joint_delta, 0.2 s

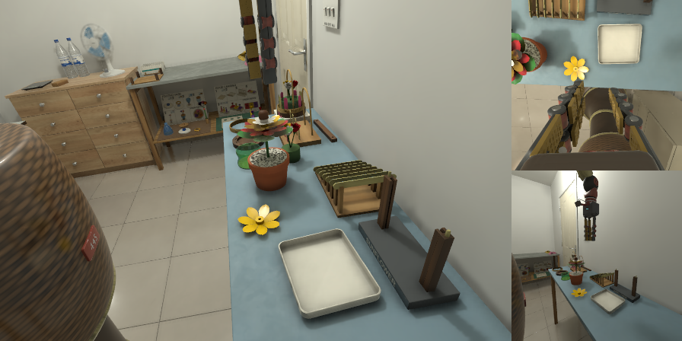R joints -5 7 27 101 -1 46 6, 539 46 394, -1 -1 -100, 0 -100 1, 36. Torso joints 418. Camera 440 -386 489, 12 84 -54, 97 -22 -12

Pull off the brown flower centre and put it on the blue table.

R443528500474508496551500
